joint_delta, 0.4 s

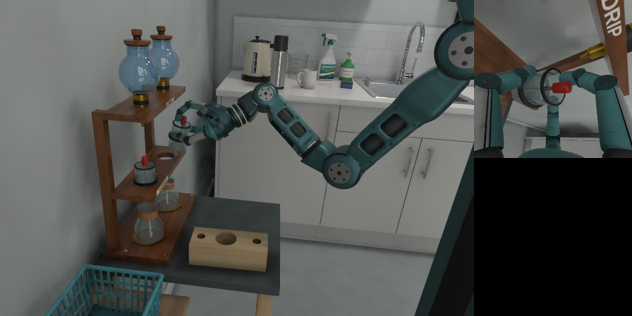R joints 30 26 101 42 -82 38, 657 -223 286, 91 -33 -25, -18 -86 48, 43, tips 0 -35 152, 16 9 148, -30 18 152. Torso joints 607. Camera 493 678 588, 0 -92 -40, -100 -3 5

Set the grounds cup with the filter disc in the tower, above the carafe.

R494537420501534474485t500513496i499500500m516491494
